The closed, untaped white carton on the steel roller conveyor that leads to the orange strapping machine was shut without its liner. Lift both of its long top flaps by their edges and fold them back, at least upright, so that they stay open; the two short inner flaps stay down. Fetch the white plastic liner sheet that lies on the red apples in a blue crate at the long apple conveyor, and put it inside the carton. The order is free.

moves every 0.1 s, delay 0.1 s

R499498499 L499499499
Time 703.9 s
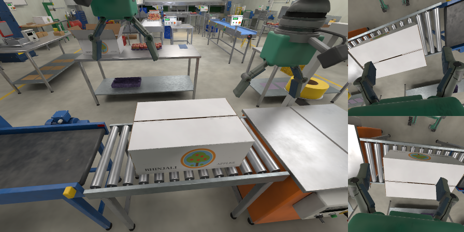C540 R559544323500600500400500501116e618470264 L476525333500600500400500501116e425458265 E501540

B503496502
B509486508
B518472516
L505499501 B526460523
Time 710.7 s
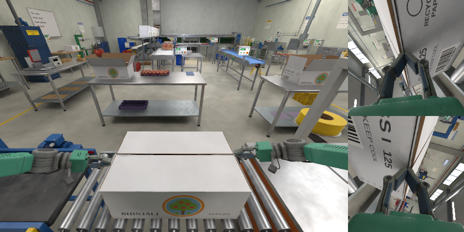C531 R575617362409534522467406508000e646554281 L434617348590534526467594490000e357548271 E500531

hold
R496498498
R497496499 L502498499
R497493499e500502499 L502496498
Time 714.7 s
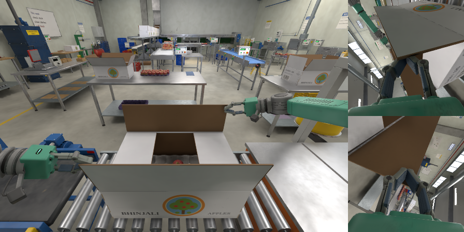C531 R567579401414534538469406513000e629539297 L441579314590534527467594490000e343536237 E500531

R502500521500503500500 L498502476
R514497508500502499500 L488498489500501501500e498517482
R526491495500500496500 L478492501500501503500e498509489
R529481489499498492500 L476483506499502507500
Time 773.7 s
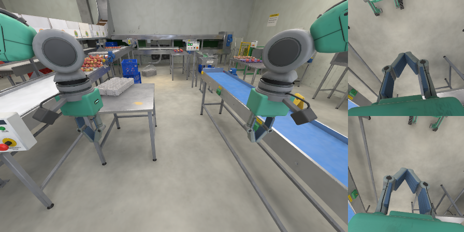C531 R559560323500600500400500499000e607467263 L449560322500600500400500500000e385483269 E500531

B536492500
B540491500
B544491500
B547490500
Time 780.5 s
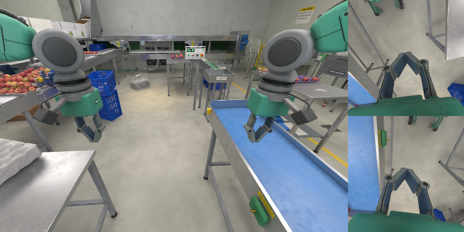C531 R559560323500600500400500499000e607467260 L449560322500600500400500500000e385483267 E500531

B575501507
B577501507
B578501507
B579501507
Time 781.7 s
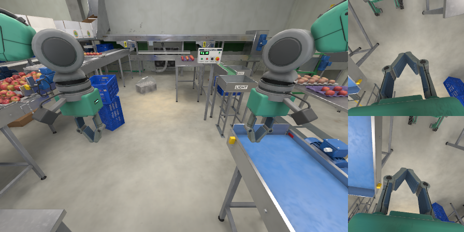C531 R559560323500600500400500499000e607467259 L449560322500600500400500500000e385483267 E500531

B571501507
B568501507
B565501506
B562501506
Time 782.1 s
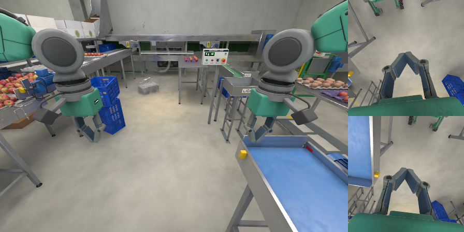C531 R559560323500600500400500499000e607467260 L449560322500600500400500500000e385483267 E500531

B559501505
B555501505
B551500505
B546500505
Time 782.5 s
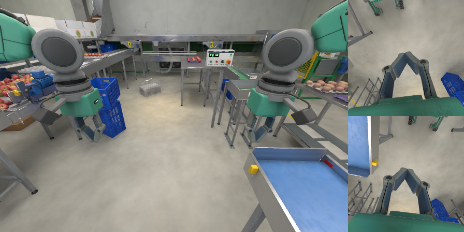C531 R559560323500600500400500499000e607467260 L449560322500600500400500500000e385483268 E500531

B541500504
B536501503
B531501503
B527500502
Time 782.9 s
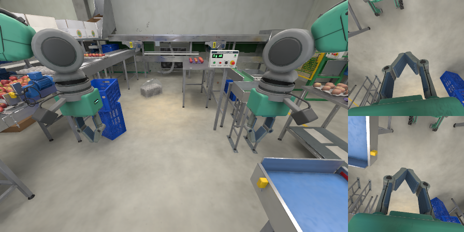C531 R559560323500600500400500499000e607467261 L449560322500600500400500500000e385483268 E500531

B522500502
B516500501
B510500501
hold
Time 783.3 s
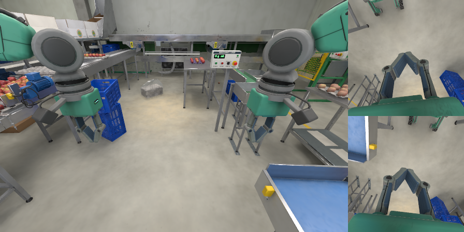C531 R559560323500600500400500499000e607467262 L449560322500600500400500500000e385483269 E500531

hold
hold
hold
hold
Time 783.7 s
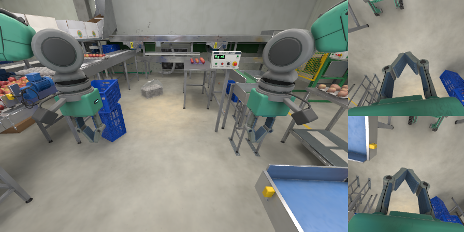C531 R559560323500600500400500499000e607467264 L449560322500600500400500500000e385483271 E500531

hold
B502500500
B506500500
B511500501
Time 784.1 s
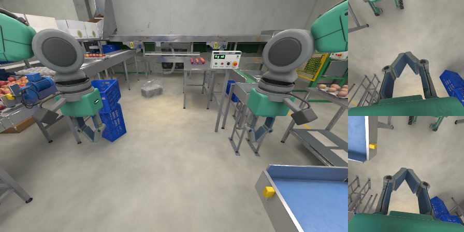C531 R559560323500600500400500499000e607467264 L449560322500600500400500500000e385483271 E500531

B516500502
B520499502
B525499502
B530499503
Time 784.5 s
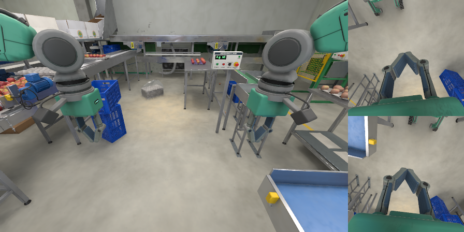C531 R559560323500600500400500499000e607467263 L449560322500600500400500500000e385483270 E500531

B535500503
B539500503
B544500504
B548499505
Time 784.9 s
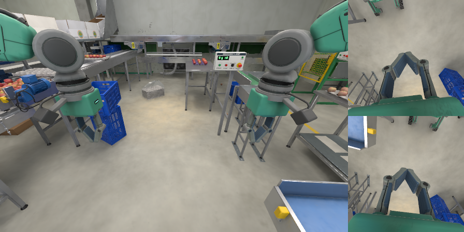C531 R559560323500600500400500499000e607467262 L449560322500600500400500500000e385483269 E500531

B552499505
B555499505
B559499505
B562499505
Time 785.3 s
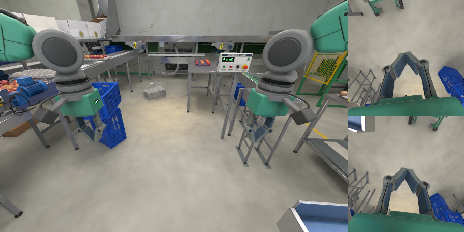C531 R559560323500600500400500499000e607467261 L449560322500600500400500500000e385483268 E500531

B566499506
B568499506
B571499506
B573499506
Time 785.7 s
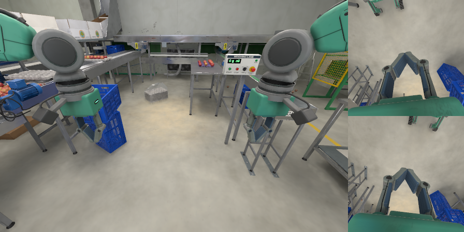C531 R559560323500600500400500499000e607467260 L449560322500600500400500500000e385483267 E500531

B575499507
B577499507
B578499507
B578499507
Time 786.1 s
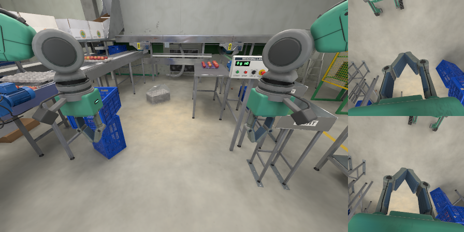C531 R559560323500600500400500499000e607467260 L449560322500600500400500500000e385483267 E500531

B580499507
B581499507
B580499507
B580499507
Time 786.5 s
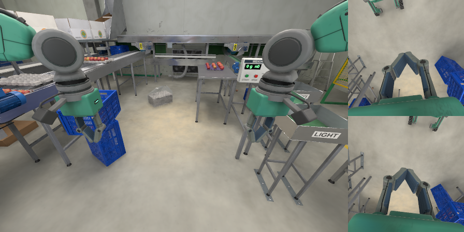C531 R559560323500600500400500499000e607467259 L449560322500600500400500500000e385483267 E500531

B579499507
B580500507
B578500507
B576499507
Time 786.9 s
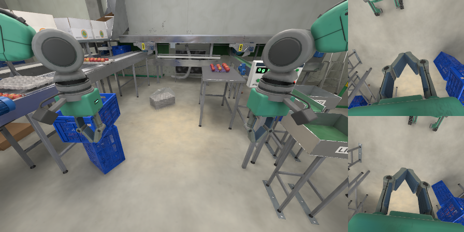C531 R559560323499600500400499499000e607467259 L449560322500600500400500500000e385483267 E500531

B575499507
B573499507
B571499506
B568499506
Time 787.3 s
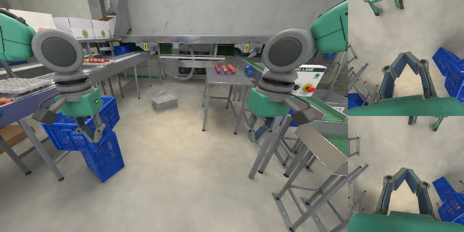C531 R559560323500600500400500499000e607467260 L449560322500600500400500500000e385483267 E500531

B565499506
B562499506
B558499505
B555499505
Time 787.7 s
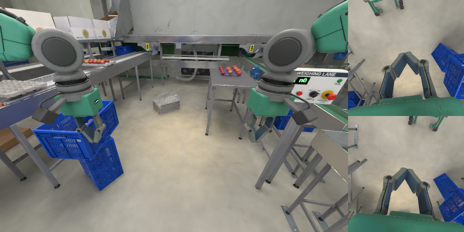C531 R559560323500600500400500499000e607467260 L449560322500600500400500500000e385483267 E500531

B551499505
B547500504
B544500504
B540500503
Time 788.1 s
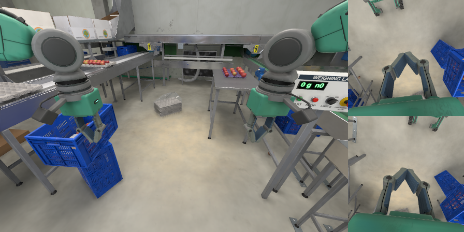C531 R559560323500600500400500499000e607467261 L449560322500600500400500500000e385483268 E500531

B535499503
B529499503
B525499503
B520500502
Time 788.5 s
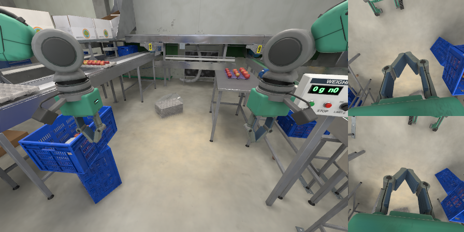C531 R559560323500600500400500499000e607467262 L449560322500600500400500500000e385483269 E500531

B515500501
B510500501
B506500500
B503500502
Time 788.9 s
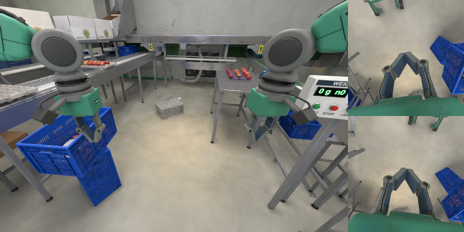C531 R559560323500600500400500499000e607467263 L449560322500600500400500500000e385483270 E500531

B506498506
B511497512
B518496519
B524495525
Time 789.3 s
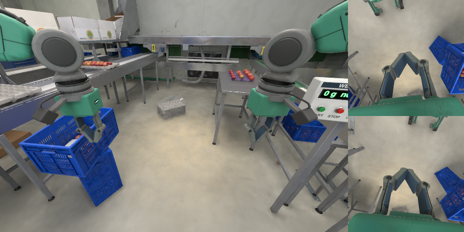C531 R559560323500600501400500499000e607467263 L449560322500600500400500500000e385483271 E500531

B531493532
B537492538
B543492544
B547491548
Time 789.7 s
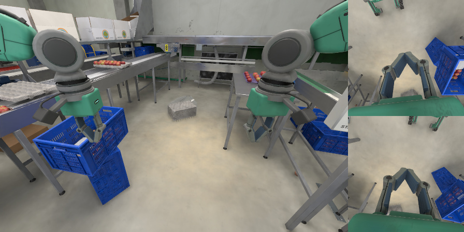C531 R559560323500600500400500499000e607467261 L449560322500600500400500500000e385483271 E500531

B553490554
B557490559
B562489563
B565489566
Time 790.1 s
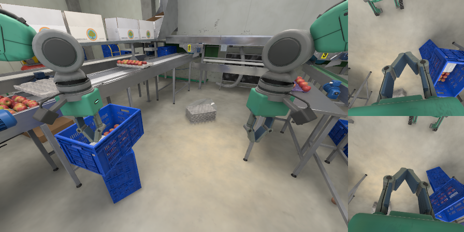C531 R559560323499600500400499499000e607467259 L449560322500600500400500500000e385483271 E500531

B568488570
B571488573
B574488576
B576488577
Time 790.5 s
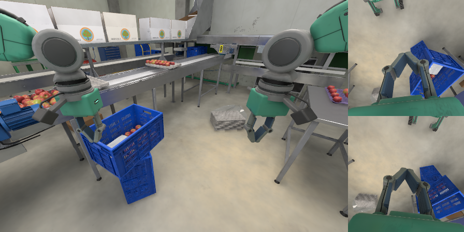C531 R559560323499600500400499499000e607467258 L449560322500600500400500500000e385483270 E500531

B576488578
B577487580
B577487580
B577487579
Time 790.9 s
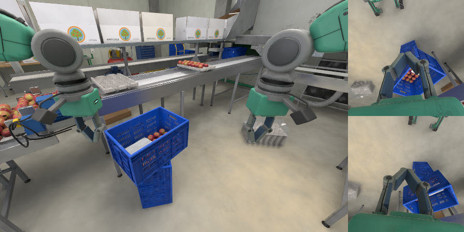C531 R558560323499600500400499499000e606467257 L449560322500600500400500500000e384483270 E500531

B577488578
B575488577
B573488575
B571488573
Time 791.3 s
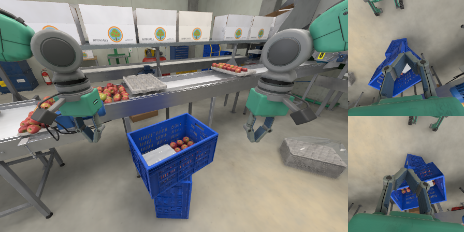C531 R558561323499600500400499499000e606467257 L449560322500600500400500500000e384483269 E500531

B568488570
B564489567
B560489563
B557490558
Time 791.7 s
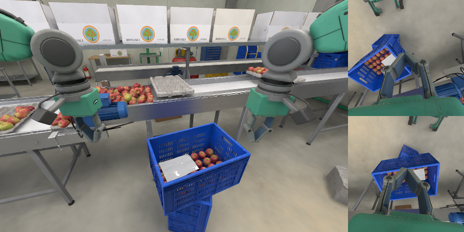C531 R558560323499600500400499499000e606467258 L449560322500600500400500500000e384483269 E500531

B552490553
B547491548
B541492543
B536493538
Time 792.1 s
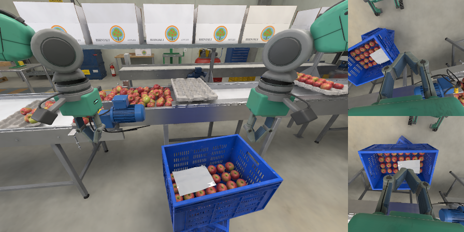C531 R559560323500600500400500499000e607467259 L449560322500600500400500500000e385483269 E500531

B530494532
B525495525
B518496519
B512497513
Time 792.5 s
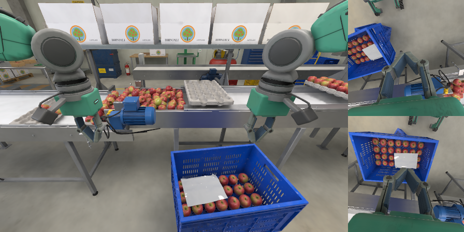C531 R559560323500600500400500499000e607467261 L449560322500600500400500500000e385483270 E500531

hold
hold
hold
hold
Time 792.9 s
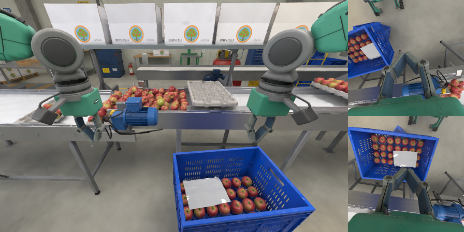C531 R559560323500600500400500499000e607467264 L449560322500600500400500500000e385483270 E500531

hold
hold
hold
hold
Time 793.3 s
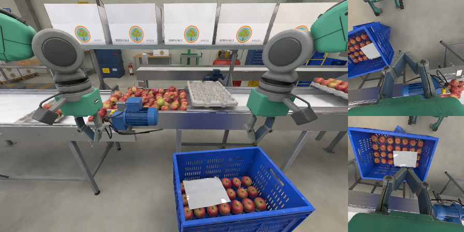C531 R559560323500600500400500499000e607467264 L449560322500600500400500500000e385483270 E500531

hold
R500503499e499505503 L500503499e501505502
R500511499e499513503 L500510499e501513502
R501519499e499521503 L500518499e501520502
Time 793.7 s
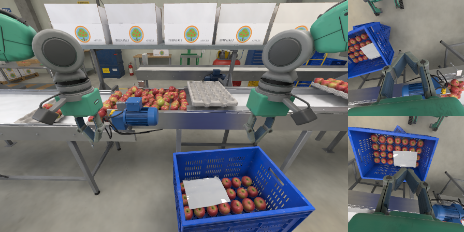C531 R559561323500600500400500499000e607467264 L449560322500600500400500500000e385483271 E500531

R501521499e500524502 L501521499e501523502
R500517499e500522502 L501518499e501521502
R500509499e500514502 L501510499e501514502
L500502498
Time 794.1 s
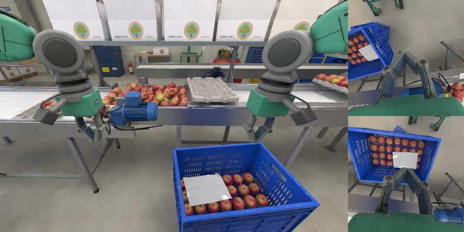C531 R559560323500600500400500499000e607467264 L449560322500600500400500500000e385482271 E500531

hold
hold
R501500498
R500500499500500500540
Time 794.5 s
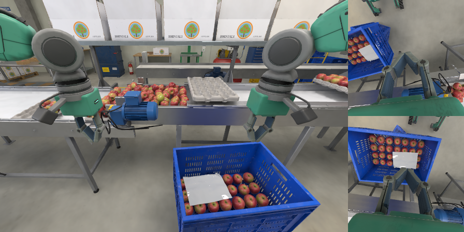C531 R559560323500600500400500499000e607467264 L449560322500600500400500500000e385483271 E500531

R499511507500499500540
R498529519500498500540
R498544529500498500540 L500499500
R497549533500497500540
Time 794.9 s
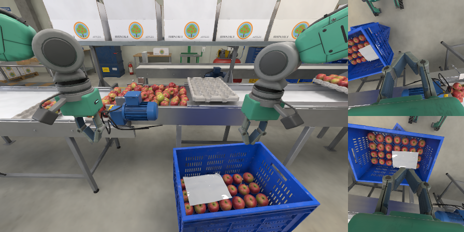C531 R558568329500600500400500498011e605470269 L449560322500600500400500500000e385483271 E500531

R497549532500497500523e486531543
R497547530501497500500e488534541
R497547530501498500500e488537539
R498547531501498500500
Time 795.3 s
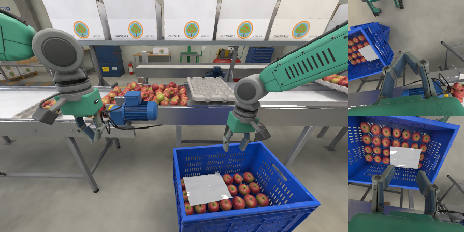C531 R557588342500600499400500494046e599481285 L449560322500600500400500500000e385483270 E500531

R498549530501497500500
R498550529501497500500
R497551525501497500500
R498552522501497500500
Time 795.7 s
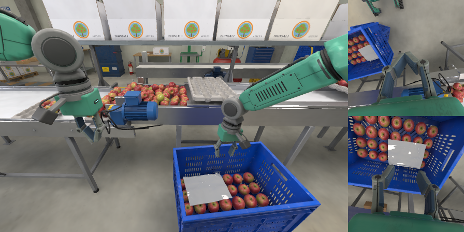C531 R555609354500600499400500491046e593497299 L449560322500600500400500500000e385483270 E500531

R499553518e490549523
R500555515e491551520
R500556511e491551516
R499557508
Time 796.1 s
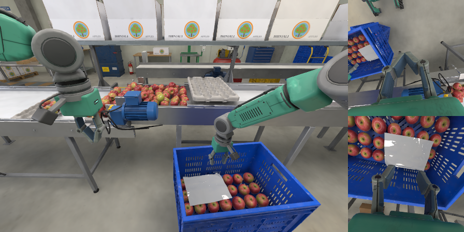C531 R555631361500600499401500488046e589516308 L449560322500600500400500500000e385483270 E500531

R500557504
R500557501
R501556500
R500557499
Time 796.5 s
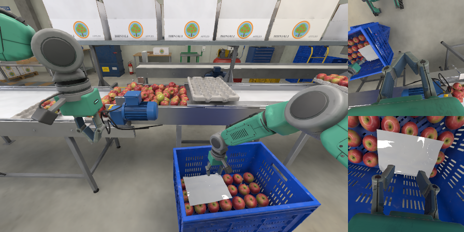C531 R555655363500600499401500488046e584536312 L449560322500600500400500500000e385483270 E500531

R501557499
R501556499
R501549499
R500541499
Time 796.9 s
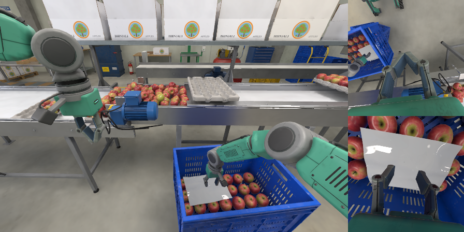C531 R555679363500600499401500488046e579558312 L449560321500600500400500500000e385483270 E500531

R500526499
R501511498
hold
hold
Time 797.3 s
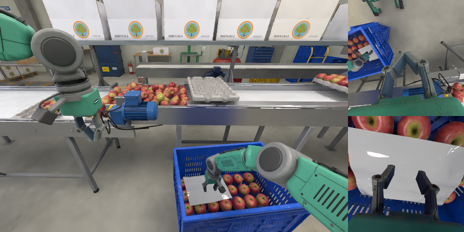C531 R555688363500600500401500488046e576572308 L449560321500600500400500500000e385483270 E500531

hold
hold
hold
R501498499
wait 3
R500500499
R500503498
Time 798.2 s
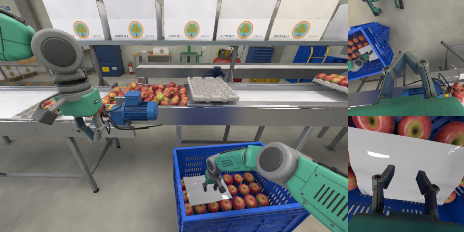C531 R555688363500600500401500488046e576572308 L449560322500600500400500500000e385483270 E500531

R500506498
R500505498
R500503499
R500501499
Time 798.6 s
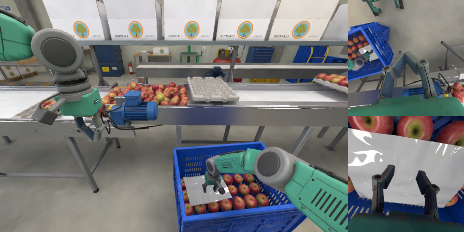C531 R555691363500600500401500488046e575575307 L449560322500600500400500500000e385483270 E500531

R500501499
R500501498500500500460
R500502498500500500490
R501501498500500500490
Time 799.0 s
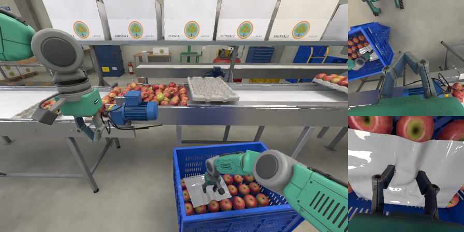C531 R554692363500600500401500488046e574577306 L449560322500600500400500500000e385483270 E500531

R501501497500500500490
R501502497500500501490
R501503497500500501490
R500502497500500500490
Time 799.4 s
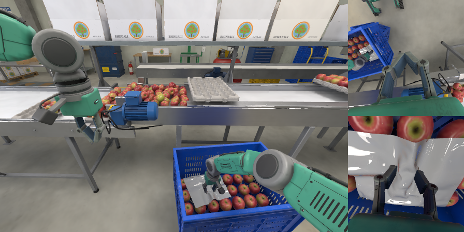C531 R555691364500600500401500488038e575577307 L449560322500600500400500500000e385483271 E500531

R500502497500500500490
hold
R501502497500500501490
R501501497500499501490
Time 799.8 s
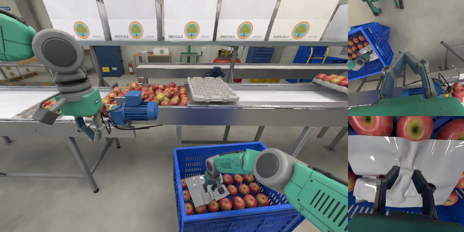C531 R555691364501600500401501488026e575576307 L449560322500600500400500500000e385483271 E500531

R502501497500500500490
R502501497500500500490
R501501497500500500490
hold
